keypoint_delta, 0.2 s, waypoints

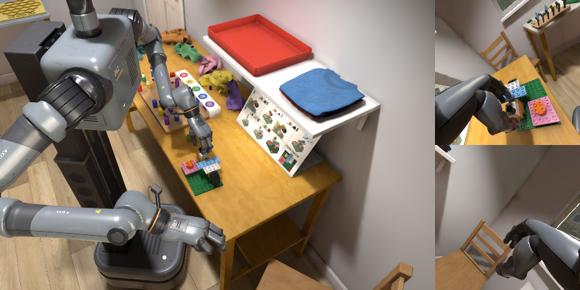R -15 748 366, 46 88 -10, 85 -47 -22, 44, tips 17 16 124, 26 77 125, 6 77 125, -13 40 67. L -67 926 875, 0 100 -4, -68 3 73, 44, tips 16 -17 124, 26 -77 125, 6 -77 125, -13 -41 66. Base. Camera 1045, 0 72 69, 100 -1 0

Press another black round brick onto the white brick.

R500500500496502500504498498t500499500i500500500r500500499 L510475489497500505504500498t500500500i500500500m500500500r500500500
